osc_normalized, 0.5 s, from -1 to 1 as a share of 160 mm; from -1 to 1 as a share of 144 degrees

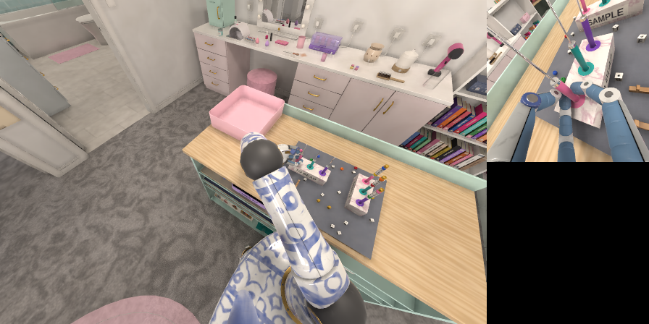R 528 217 72, 55 -71 -44, -60 3 -80, 6, tips 0 -10 147, 18 2 145, -5 -2 145. Base. Camera -3 189 715, 47 31 -83, 55 -83 0

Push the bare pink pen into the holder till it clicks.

[0.000, 0.002, 0.064, 0.000, 0.000, 0.000, 1.00, 0.000, -0.047, 0.030, 0.059, 0.032, 0.032, -0.061, 0.033, 0.044, 0.000, 0.000, 0.000]
